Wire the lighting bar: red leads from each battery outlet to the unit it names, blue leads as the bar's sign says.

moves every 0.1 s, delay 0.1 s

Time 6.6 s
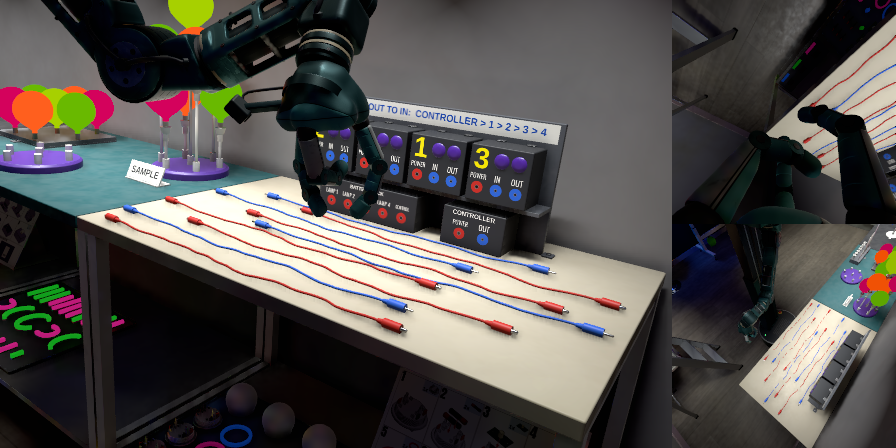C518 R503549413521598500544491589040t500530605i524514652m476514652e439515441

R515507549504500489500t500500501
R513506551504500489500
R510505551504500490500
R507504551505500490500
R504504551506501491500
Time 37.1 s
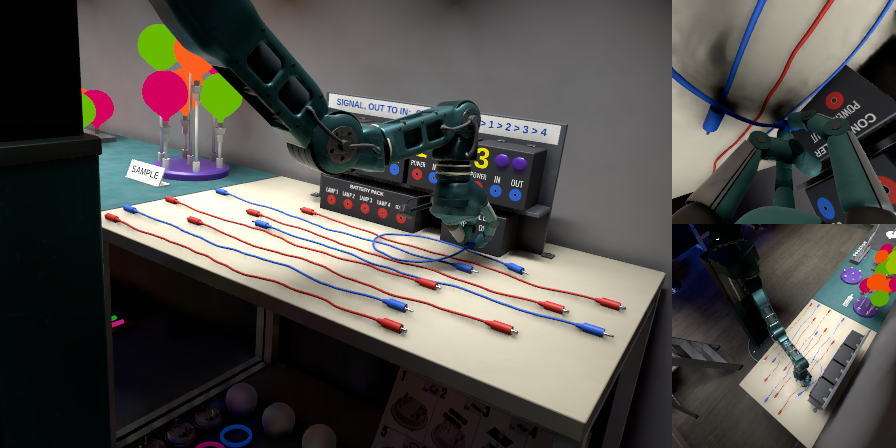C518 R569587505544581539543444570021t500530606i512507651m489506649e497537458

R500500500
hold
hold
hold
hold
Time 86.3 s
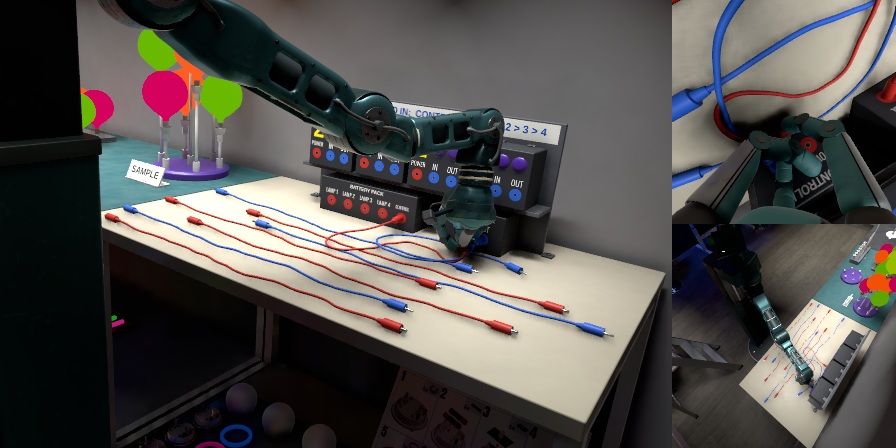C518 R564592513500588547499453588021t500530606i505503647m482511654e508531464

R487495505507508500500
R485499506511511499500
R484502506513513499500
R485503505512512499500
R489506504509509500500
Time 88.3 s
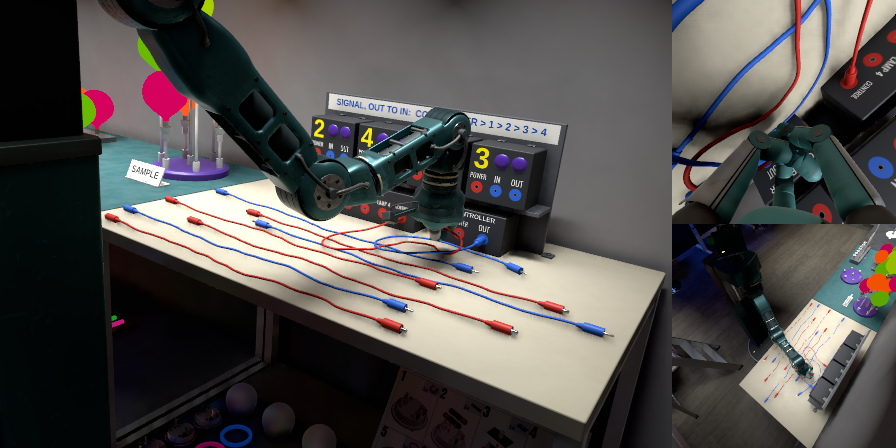C518 R554587515519572567516431570013t500527601i487492631m498501647e494554455

hold
hold
hold
Rt500508505i503502506m497502503
Ri514508515m484509504
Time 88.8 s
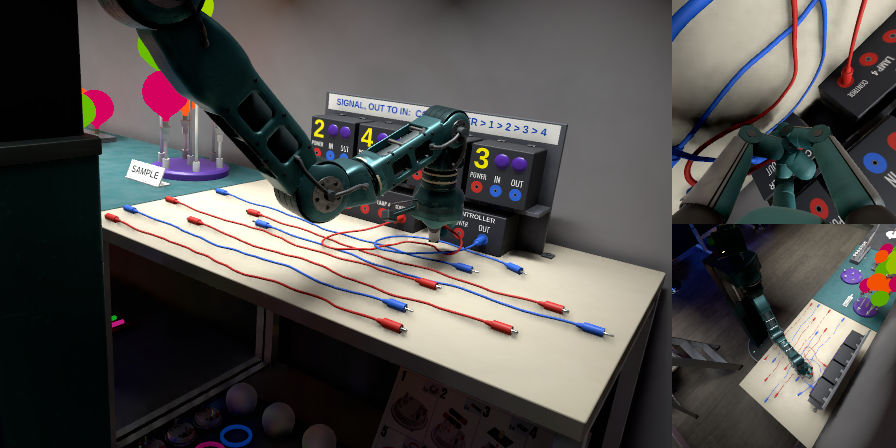C518 R554587515519572567516431570009t500521602i487492631m498501646e494554455

Rt500507504i522513518m487508501
Ri524514517m487507500
Ri521512511m492505501
Rm496502503
Ri507504502
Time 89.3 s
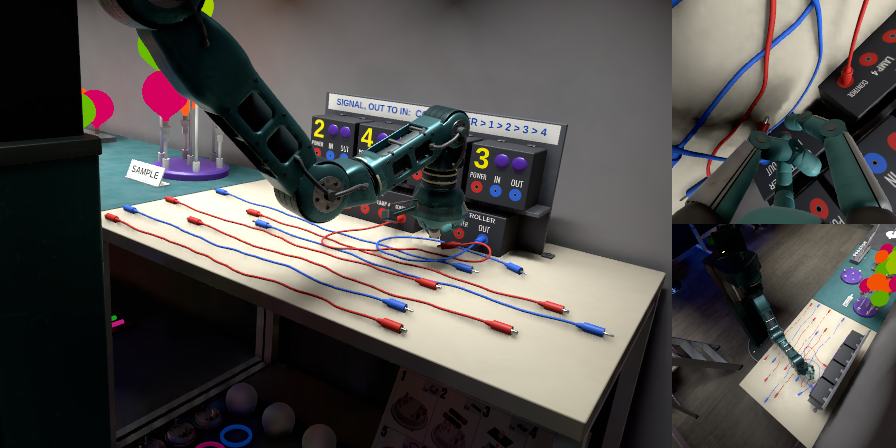C518 R554587515519572567516431570028t500530607i513508652m481511650e494554455

Ri504502500m501499502
hold
hold
R496497495504504498500
R491495489508507496500
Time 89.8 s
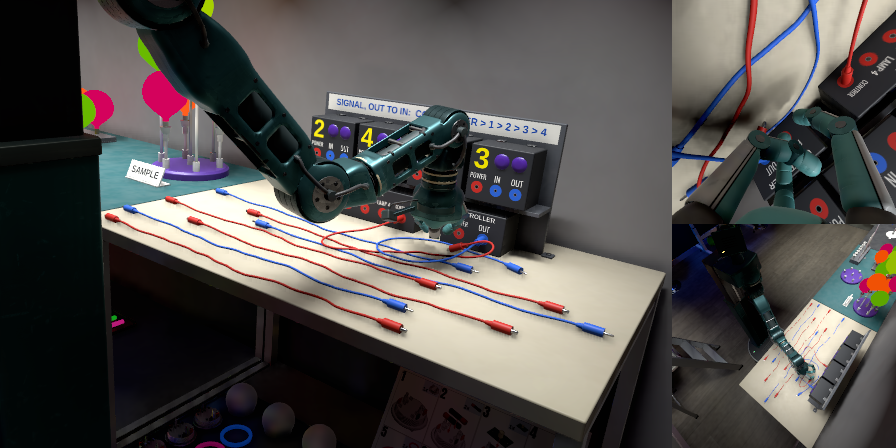C518 R554586515519572567516430570032t500530607i519511653m481511652e492555454

R486494487511510495500
R483492490512512495500
R480492496513514496500
R477491502513513496500
R477492506511512496500
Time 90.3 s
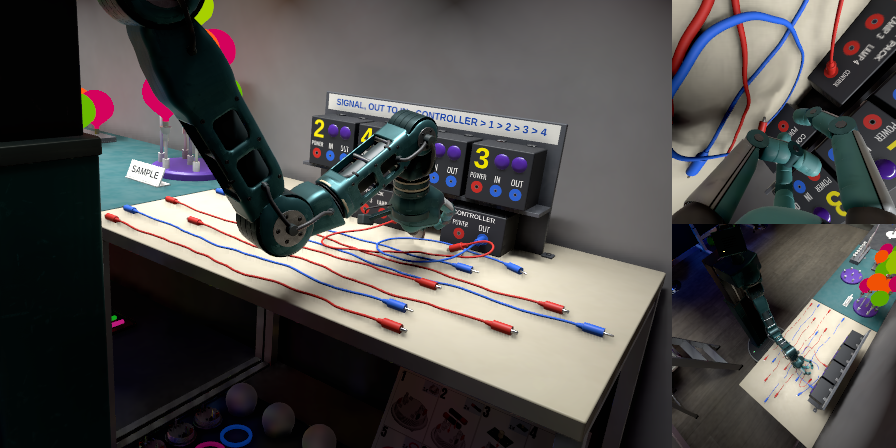C518 R546582511540554574523416550032t500530607i519511653m481511652e476568444

R479493508510510497500
R483494508508507498500
R488496506506505498500
R494498503
hold
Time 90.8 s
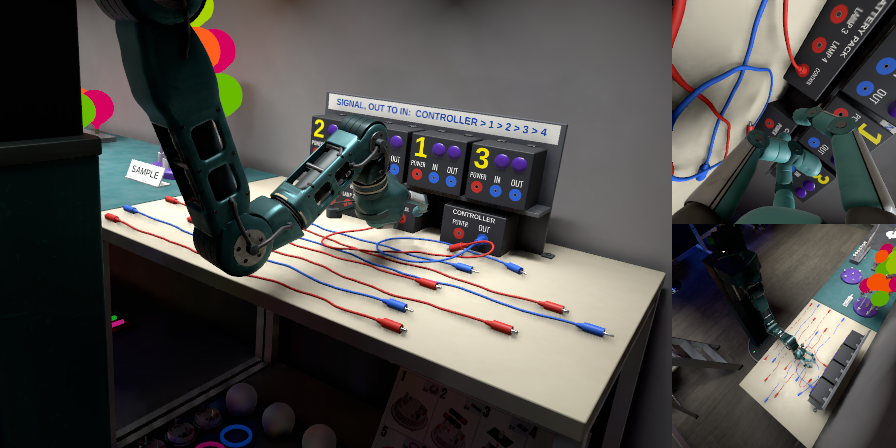C518 R537578515554541574524409533032t500530607i519511653m481511652e467571441

hold
hold
hold
R503500500499505502500
R506501500499511504500
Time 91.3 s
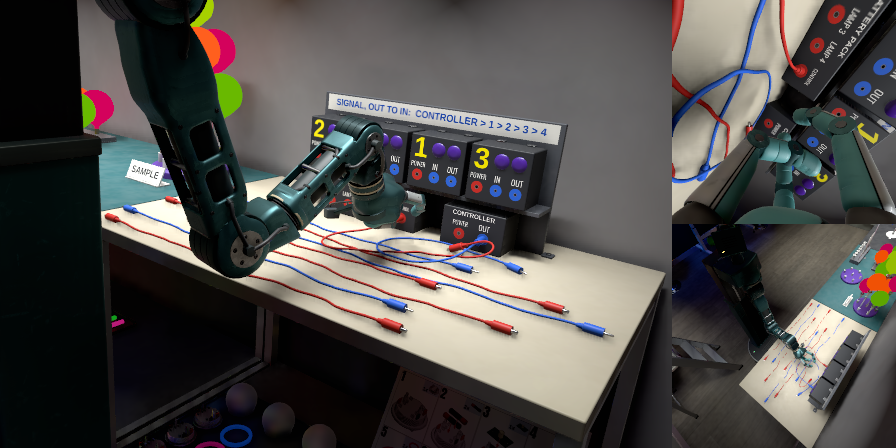C518 R537578515555542572526409533032t500530607i519511653m481511652e467571441

R508501500498514505500
R510502499498515505500
R510501500498516505500
R510501500498517505500
R511501500499517505500
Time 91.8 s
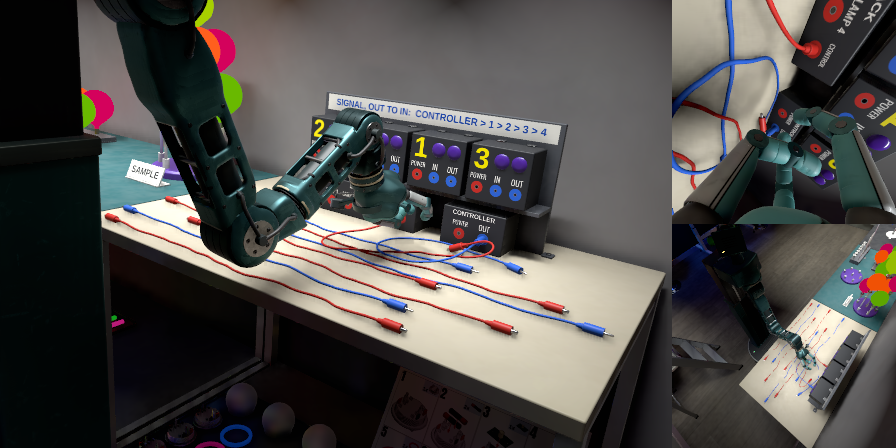C518 R543579514569549553542413526032t500530607i519511653m481511652e470569448

R511502500499517505500
R511502500499516505500
R511501500499516506500
R511501500499516506500
R511501501499516506500
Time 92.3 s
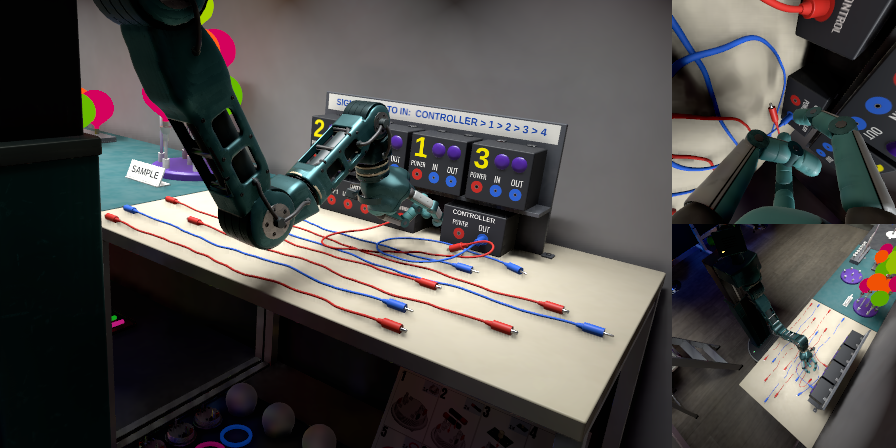C518 R549580513576557530557419512032t500530607i519511653m481511652e476564455

R511502501498516506500
R511501501498516507500
R511501501498516507500
R512502501498515507500
R513505501497511506500
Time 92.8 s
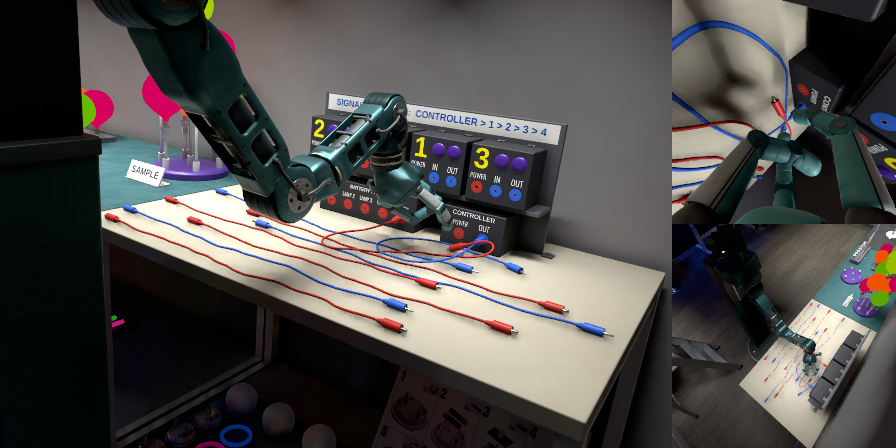C518 R555582513574567505567426496032t500530607i519511653m481511652e483555464

R514507500497507506500
R512507500496503505500
R509506501496501504500
hold
R501501500499500501500
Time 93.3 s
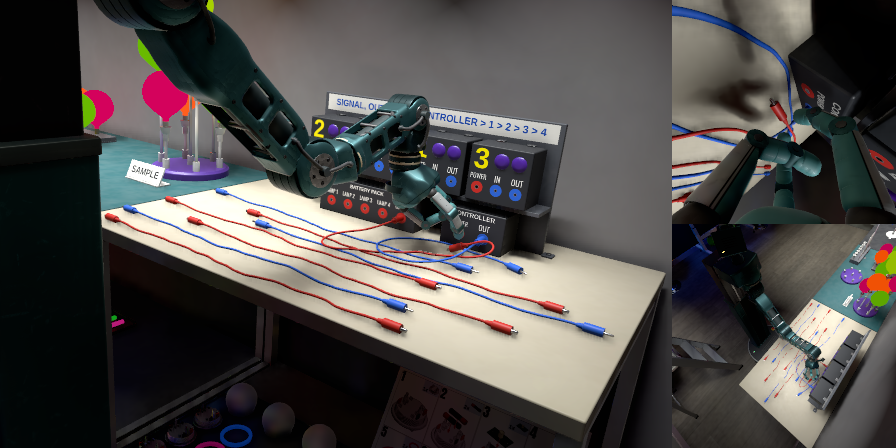C518 R560585513568573496573432495032t500530607i519511653m481511652e490548468

hold
hold
Ri505503500m495503500
hold
hold
hold
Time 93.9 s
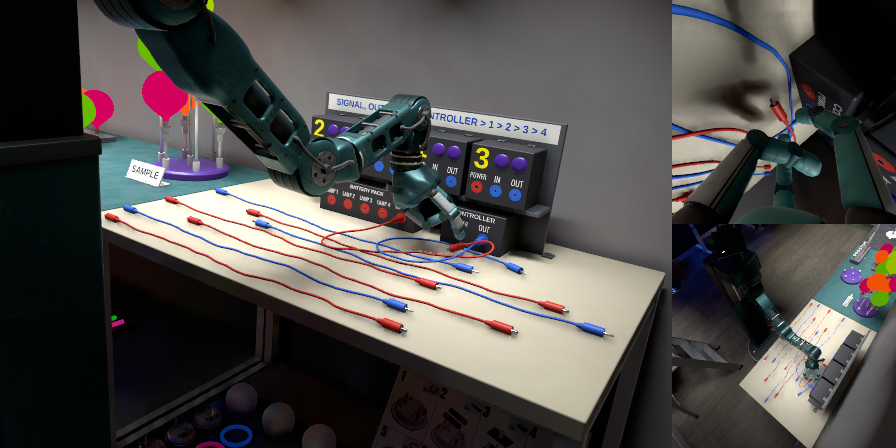C518 R560585513568573496573432496038t500530607i523513653m477513652e490548468

hold
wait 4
R501505500
R502511501500501500500
R503515501500502500500
R502514501
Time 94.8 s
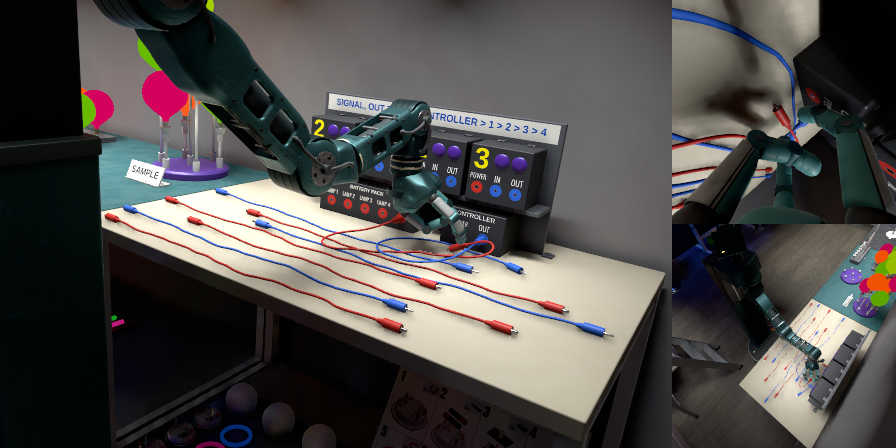C518 R561589513568573495573432495040t500530607i524514653m476514653e490548468

R501511500
R500508500
R500505500
hold
hold
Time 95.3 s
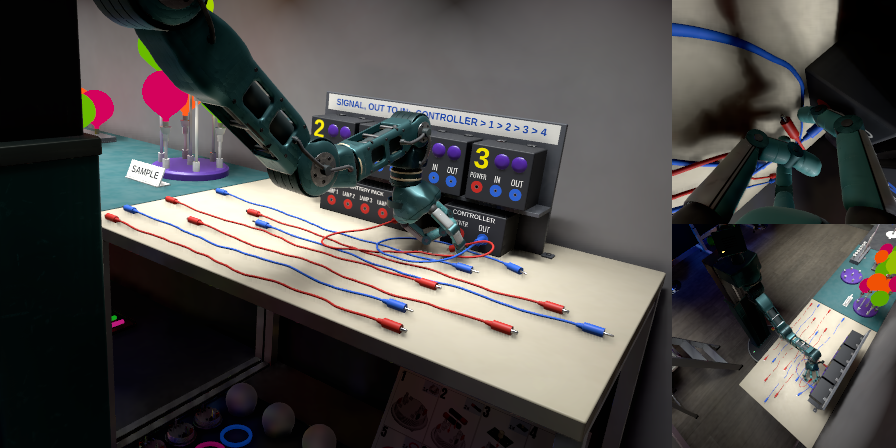C518 R561593513568573494573432494040t500530607i524514653m476514653e490548468

hold
Ri492495500m508495500
Ri488493500m512493500
Rm510494500
hold
Ri494496498m506496499
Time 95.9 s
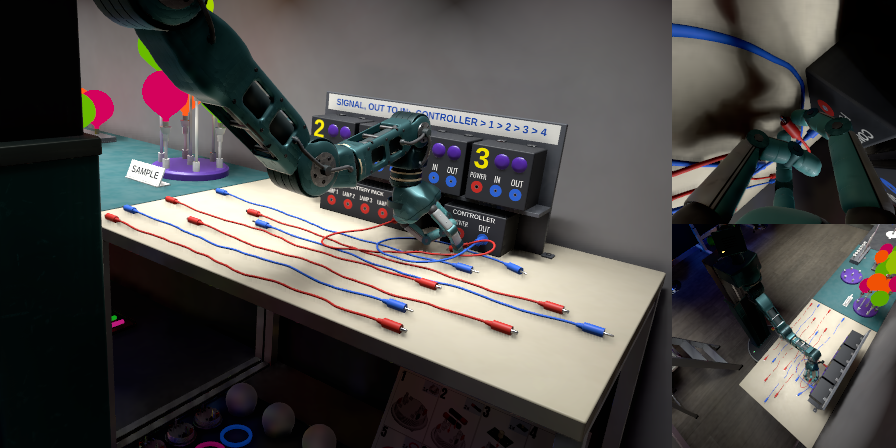C518 R561593513568573494573432494027t500530607i515509654m485509653e490548468

Ri492495496m509495497
Ri490494495m511494496
Ri488493494m512493494
Ri487492492m513493492
Ri485492491m514492491
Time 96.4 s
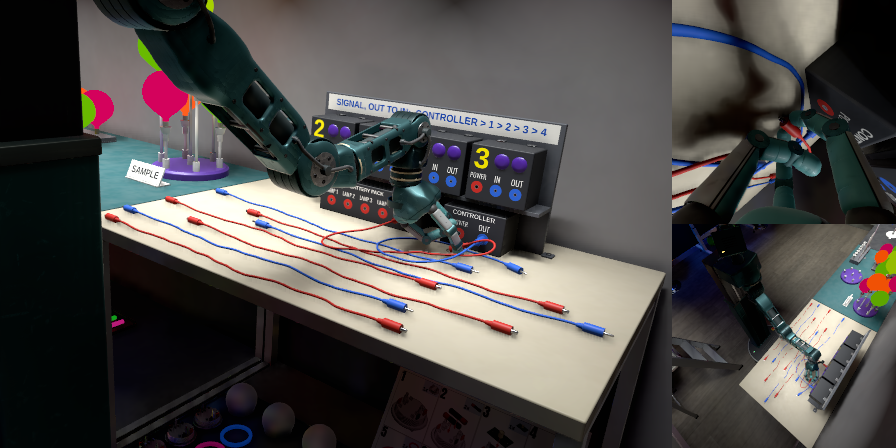C518 R561593513568573494573432494024t500530607i514508653m487508654e490548468

hold
hold
hold
Ri490494497m508495498
Ri480488485m519489487
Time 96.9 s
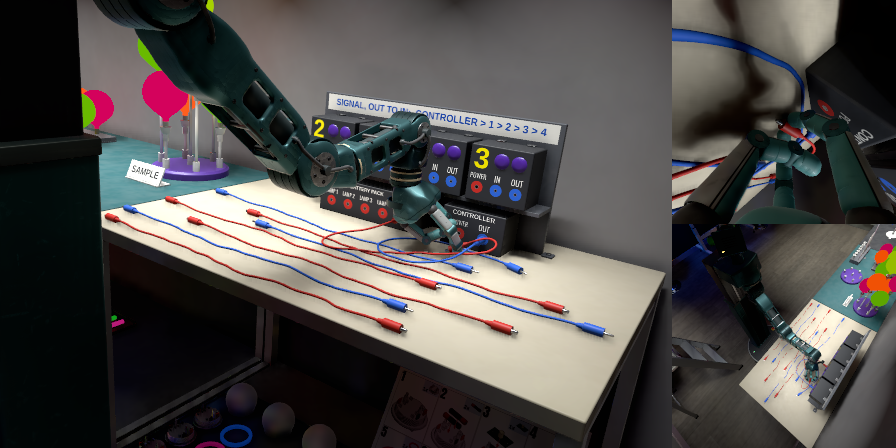C518 R561593513568573494573432494023t500530607i512507652m486508653e490548468

hold
Ri482490486
Ri486493491m522487486
Ri491495495m523486485
Ri492497497m523485485
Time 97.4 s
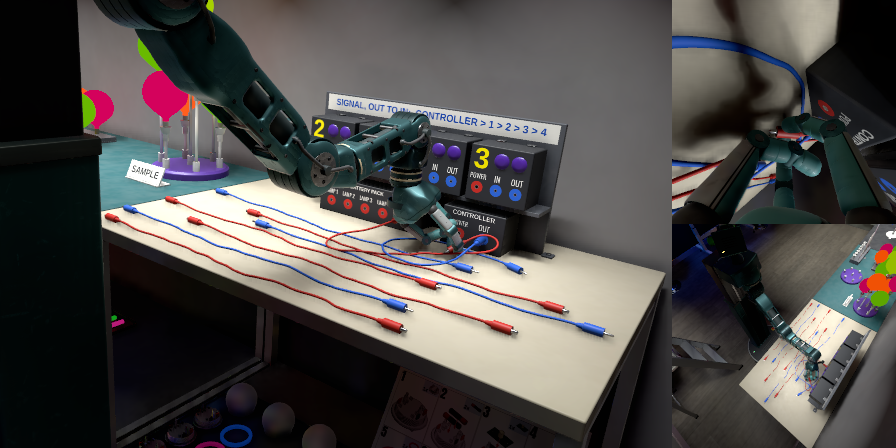C518 R561593513568573494573432494020t500530607i505503646m483510654e490548468

hold
hold
hold
hold
R492496500500501500500
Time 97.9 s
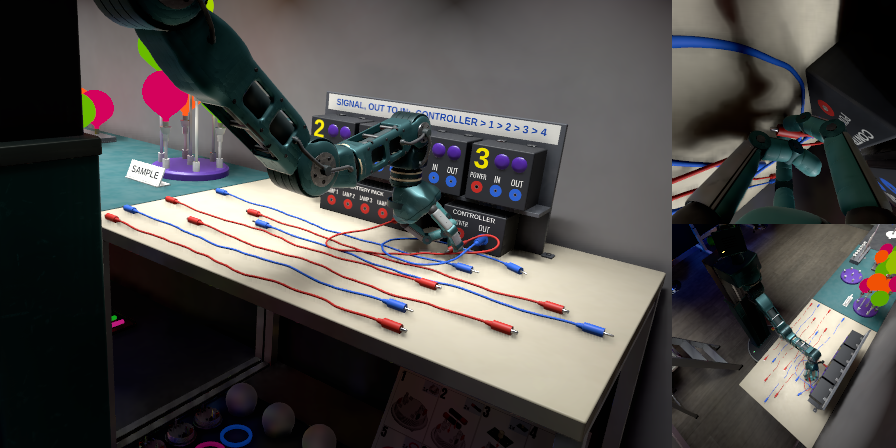C518 R561593513568573494573432494021t500530607i507504648m484509654e490548468

R484493501500502500500
R479494503500506500500
R478497504500511500500
R477500505500514501500
R478501505500515501500
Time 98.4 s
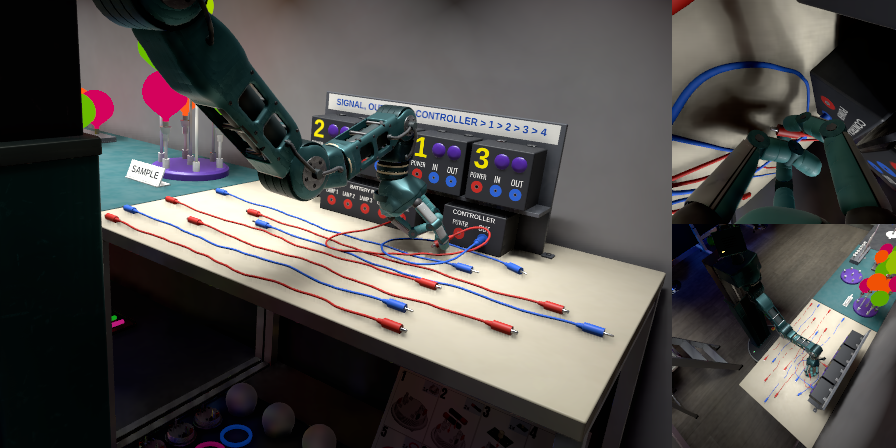C518 R552591514567573487572432486021t500530607i507504648m484509654e485550470

R483503504501512501500
R489506502501508501500
R494505501
hold
hold
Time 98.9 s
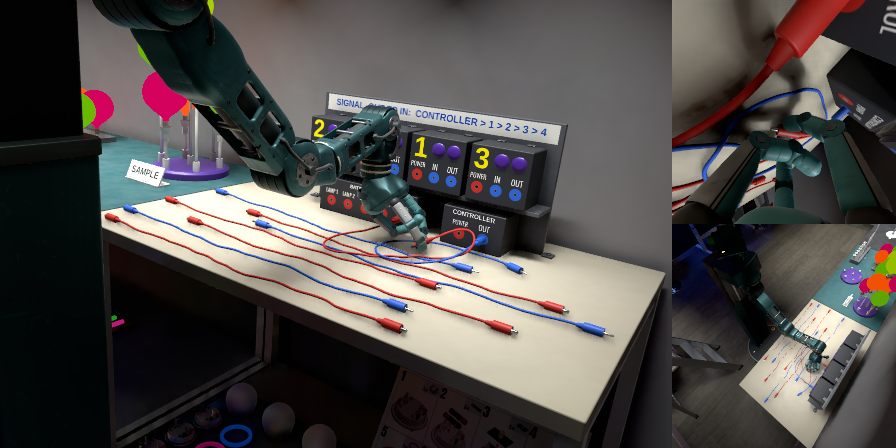C518 R545593516563574477570433474021t500530607i507504648m484509654e483550472

hold
hold
Ri513507500m495503498
Ri512507499m492505497
Ri512507498m488507497
Ri511506501m495503500
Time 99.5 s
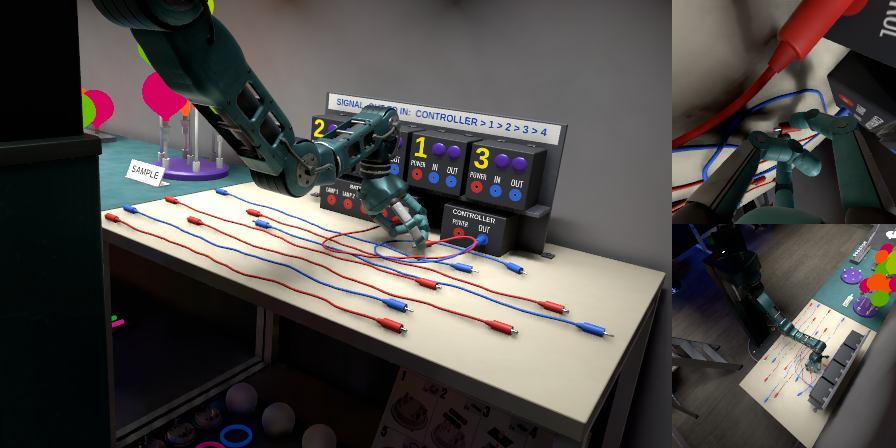C518 R545593516563575477570433474034t500530607i517510647m478513651e483550472

Ri504502503m502499501
Ri500500505m506497502
Ri497498504m505497501
Ri497498502
hold
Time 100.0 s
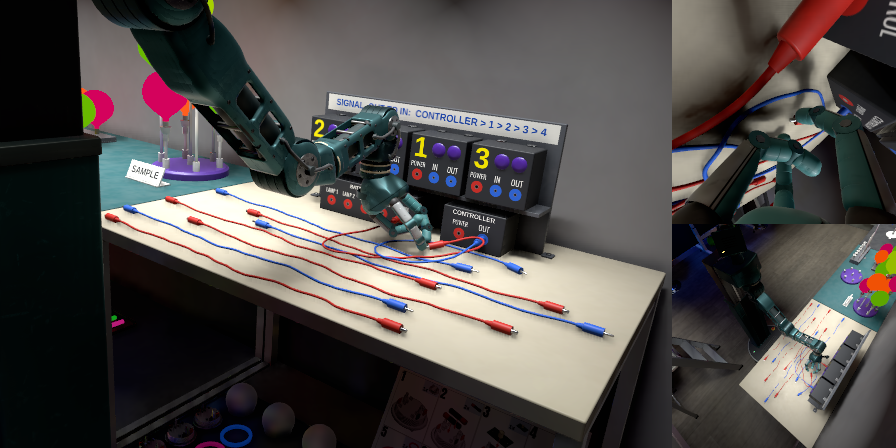C518 R545593516563575477570433474034t500530607i520512652m480511652e483550472

hold
R500491500502500498500
R500482499503500497500
R500482499504500497500
R500487499503500498500
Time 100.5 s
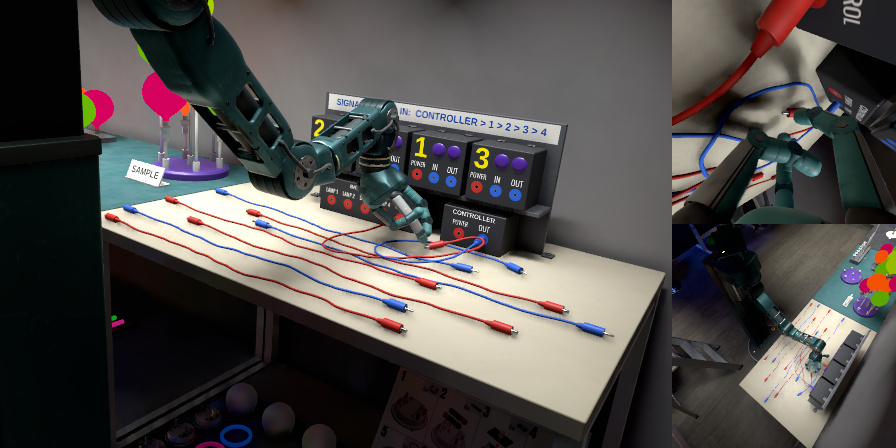C518 R545587515565573480568432472033t500530607i519511652m481511652e482551471

R500493500
hold
hold
hold
hold
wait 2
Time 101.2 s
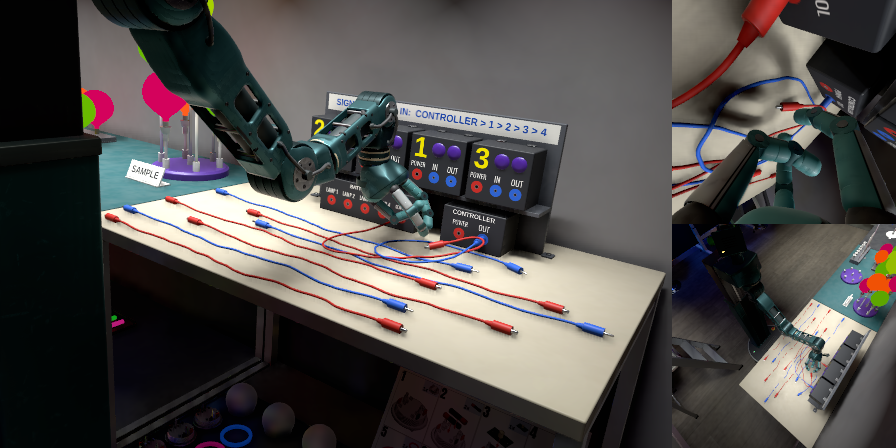C518 R545585515566573481567432471033t500530607i519511652m481511652e482551471

hold
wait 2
R500499500
R500496500e500497500
R500490500e500490500
R500482500e500483500
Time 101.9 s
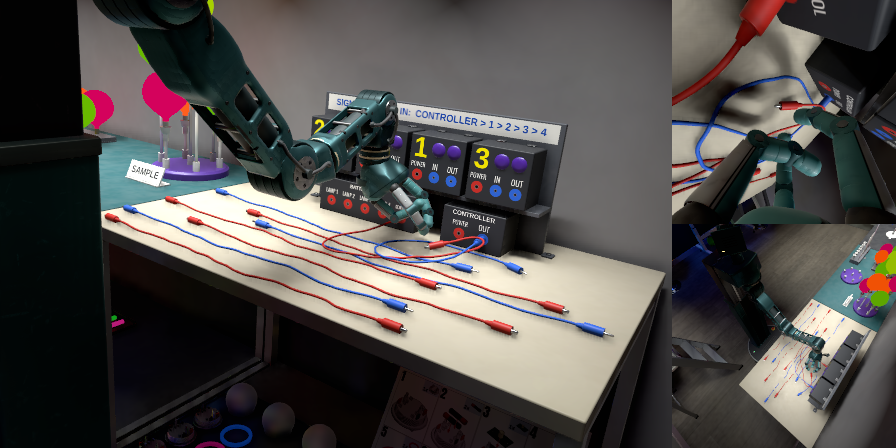C518 R545583515566573481567432471033t500530607i519511652m481511652e482550471

R500476500e500479500
R500475500e500478500
R500476500e500478500
R500477500e500479500
R500480500e500480500
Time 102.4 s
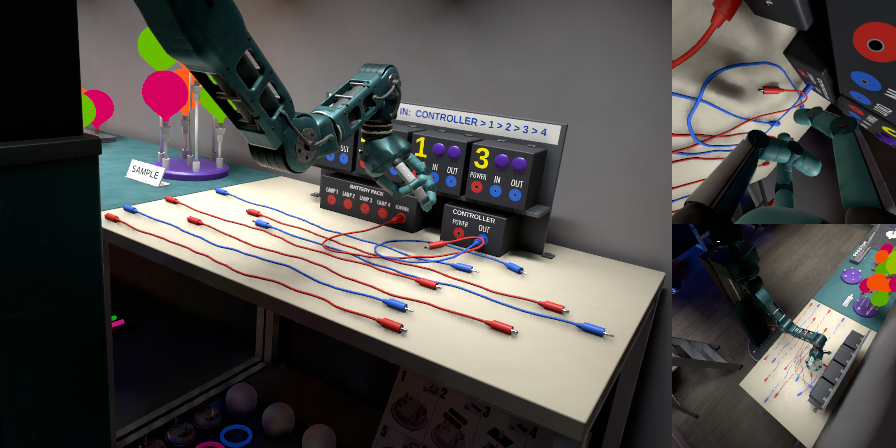C518 R545570515566573481567432471033t500530607i519511652m481511652e482538471

R500481500e500480500
R500481500e499480499
R500480500e499480499
R500480500e499480499
R500484500e499481499
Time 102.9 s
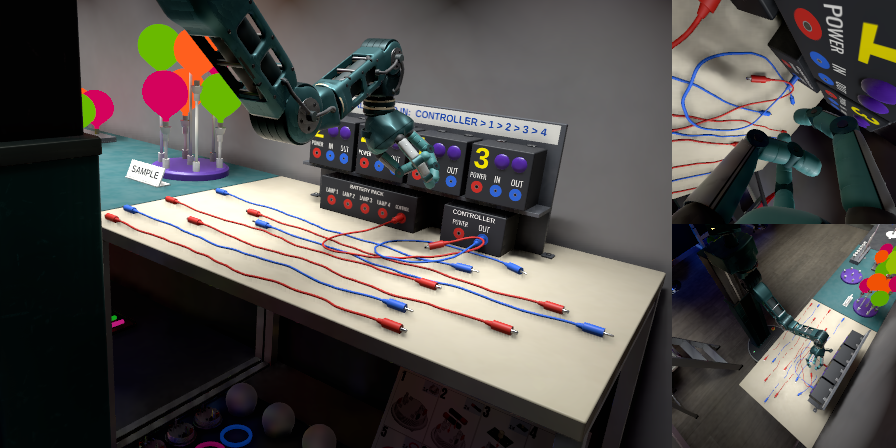C518 R545560516566573481567432471033t500530607i519511652m481511652e482527471

R500491500e499486498
hold
hold
hold
hold
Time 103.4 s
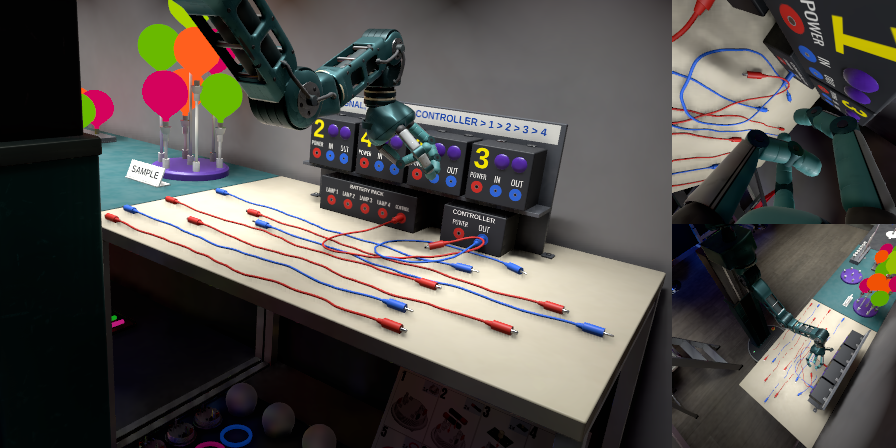C518 R545558515566573481567432471033t500530607i519511652m481511652e482524471

hold
R503513499499495500500
R507529499498490501500
R509541499498487501500
R510544499498485501500
R509541499497486501500
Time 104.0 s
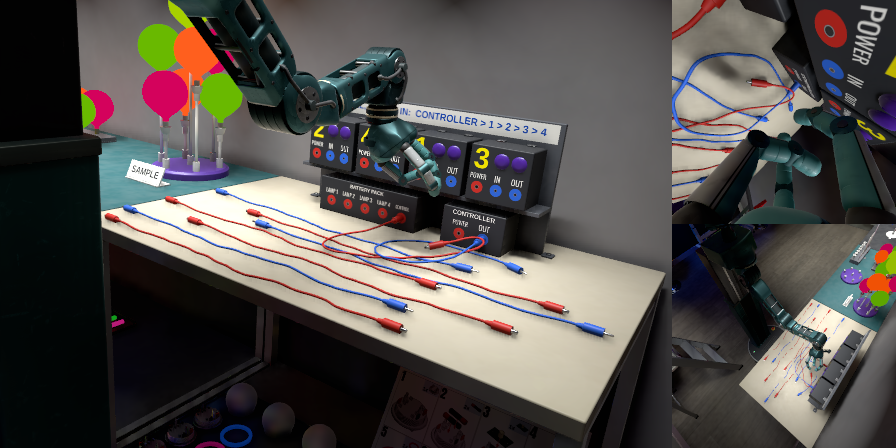C518 R548571515567573489571432483033t500530607i519511652m481511652e482526467

R508535499498488501500
R506526499499491501500
R504518499499493501500
R502509500
R501503500
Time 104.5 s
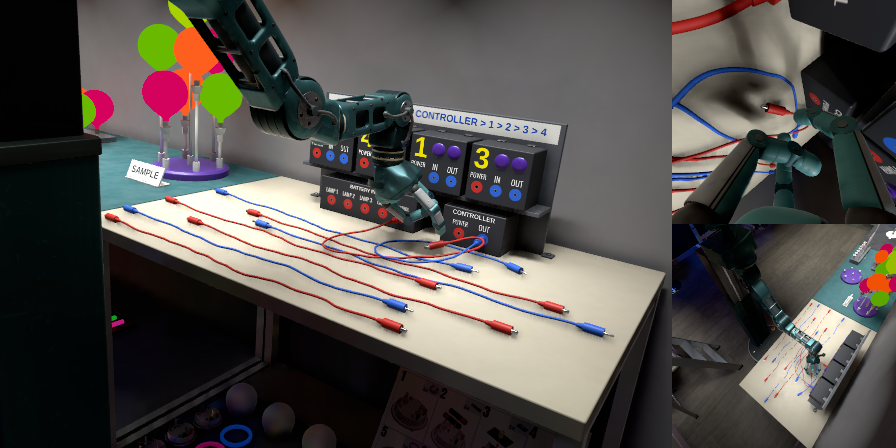C518 R552586515567574499574433499033t500530607i519511652m481511652e483527466

hold
hold
hold
R500508500
R500516500
R499517500
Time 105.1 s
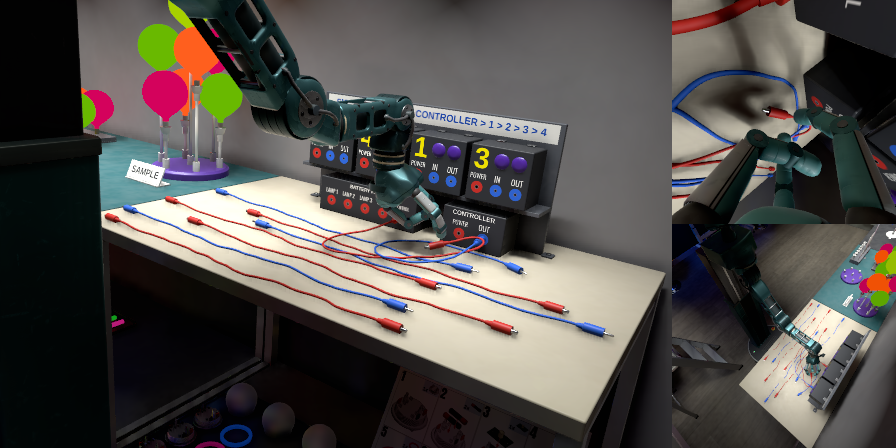C518 R552588515567574499574433498033t500530607i519511652m481511652e483526466

R499513501
R500507501
R500502500
hold
hold
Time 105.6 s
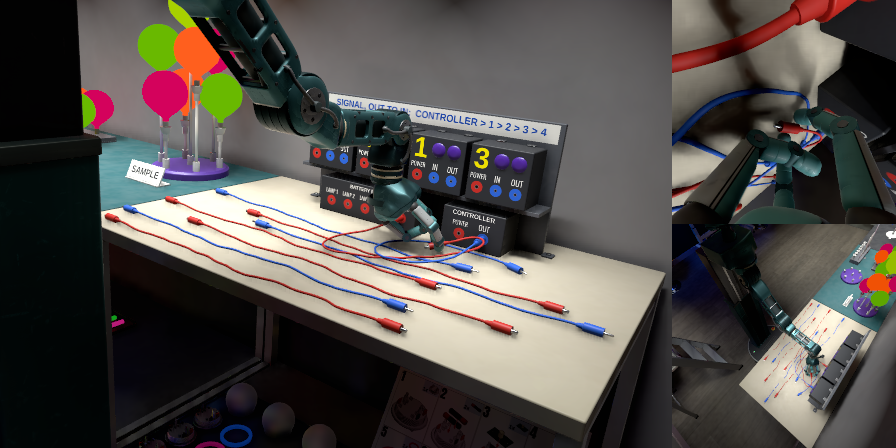C518 R552593515567574499574433498033t500530607i519511652m481511652e484526467

Ri491495500m509495500
Ri477487488m523487488
Ri477487486m523487486
Ri477487483m523487483
Ri477487483m523487483
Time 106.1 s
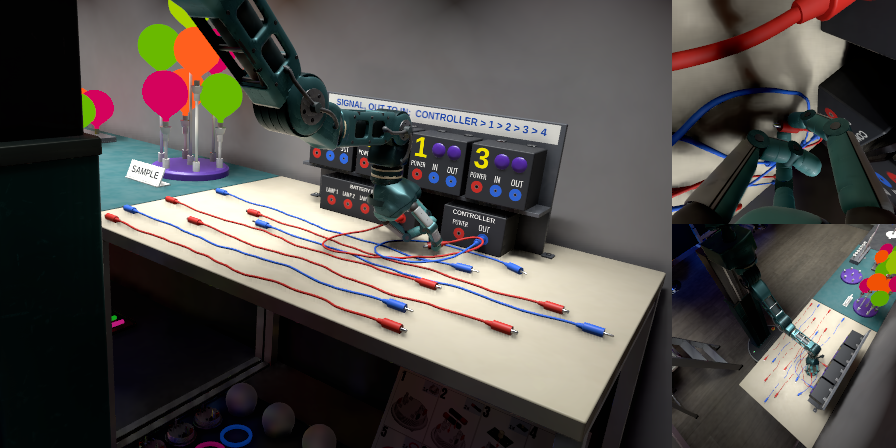C518 R552593515567574499574433498022t500530607i512507650m488507650e484526467

Rm523487483
Ri477487483
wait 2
R496495495
R492490488
R487487481500501500500
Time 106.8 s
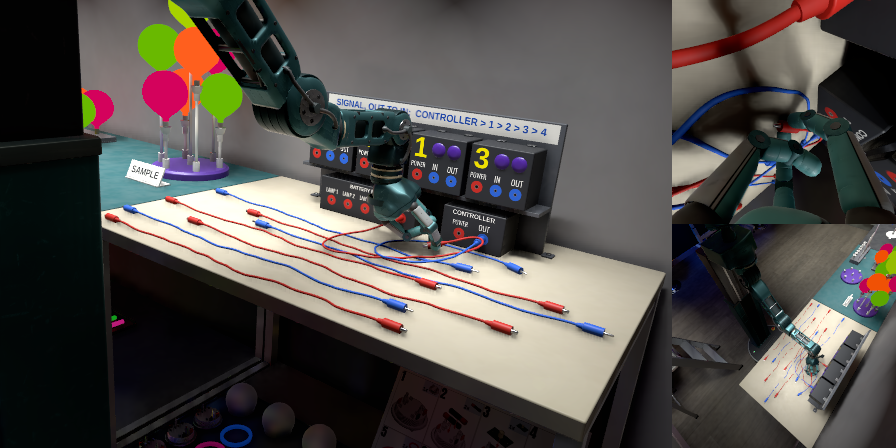C518 R551591514567574499574433498022t500530607i512507650m488507650e481529464

R484488476500503500500
R481491474500507500500
R481494474499510499500
R481497475499512499500
R480498475499512499500
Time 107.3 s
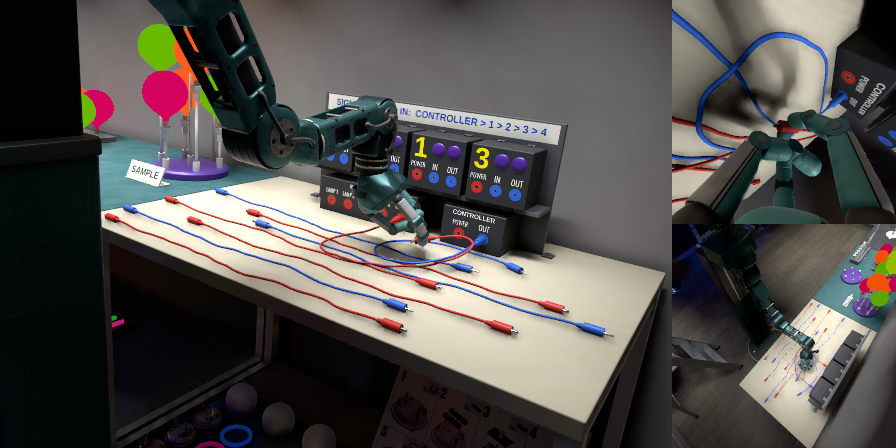C518 R541586501567574491573433491022t500530607i512507650m488507650e472538454

R479499475499512499500
R479500476500512499500
R478501477500513499500
R477502478499514499500
R475504480499514499500
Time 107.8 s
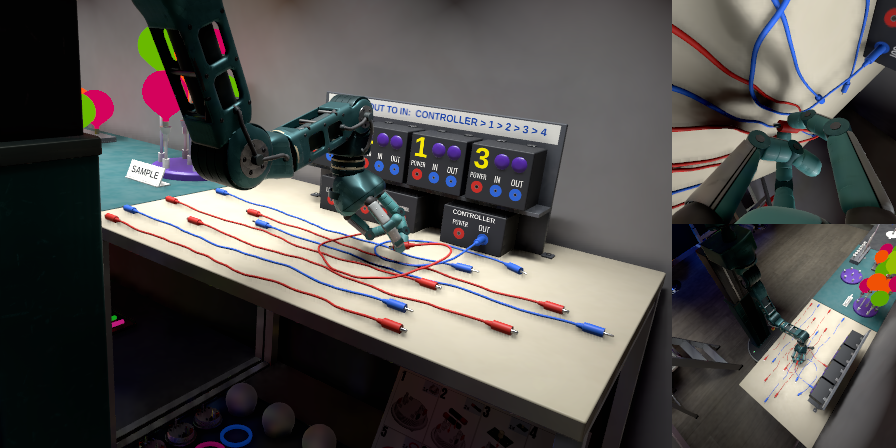C518 R529586488564573476568432474022t500530607i512507650m488507650e463543446

R474506482500514499500
R475508484500513500500
R478510486500511500500
R485512491500507500500
R491511495
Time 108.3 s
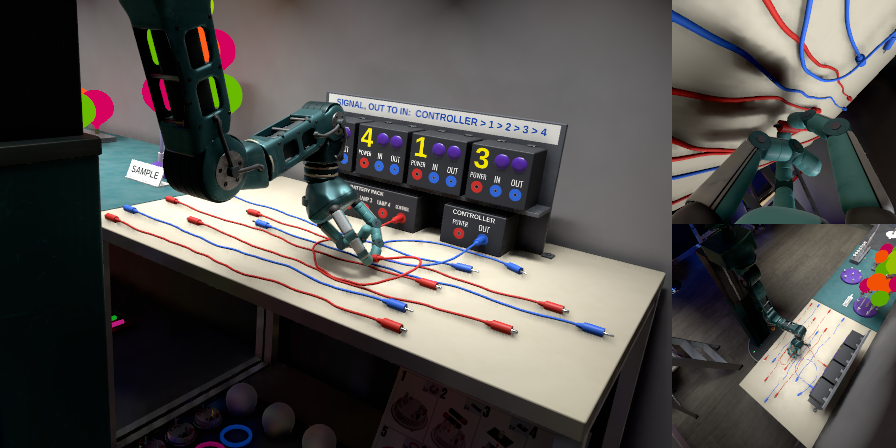C518 R516590479558572462560431460022t500530607i512507650m488507650e457546440

R496507498
hold
hold
hold
hold
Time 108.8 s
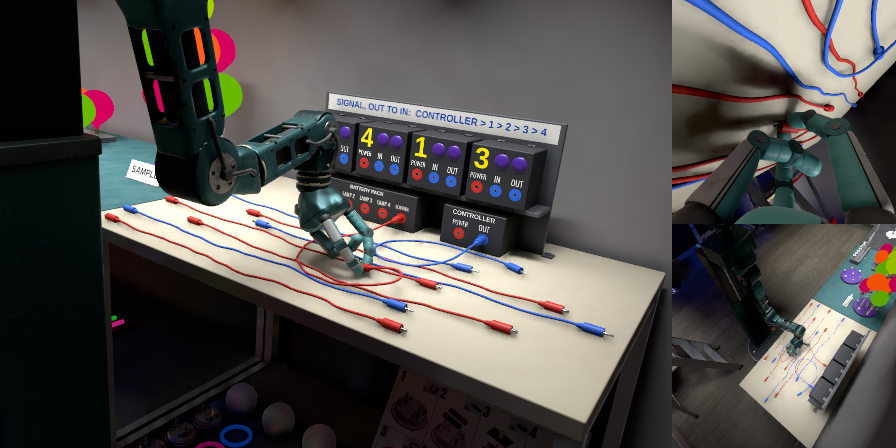C518 R515593478557572461560431459022t500530607i512507650m488507650e456546439

Ri511506499m489506499
Ri512507498m488507498
Ri512507497m488507497
Ri508505501m492505501
Ri500500503m500500503
Ri496498504m504498504
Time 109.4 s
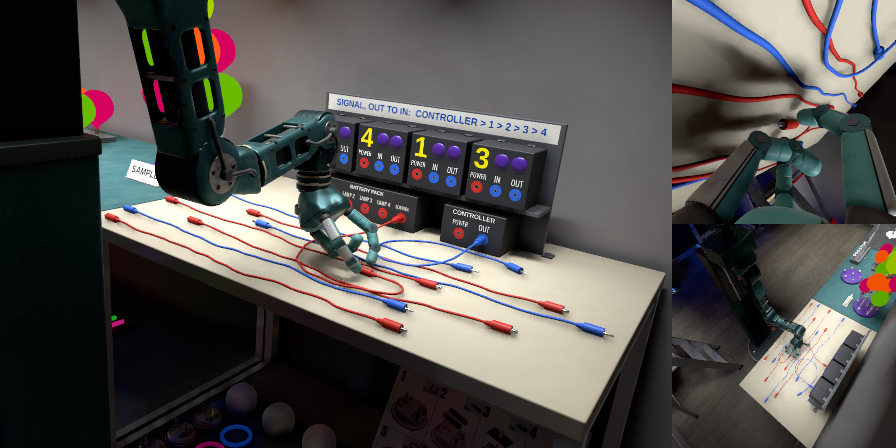C518 R515593478557572461560431459041t500530607i524514649m476514648e456546439

Ri495497503m505497503
hold
hold
hold
R500491500i499499500
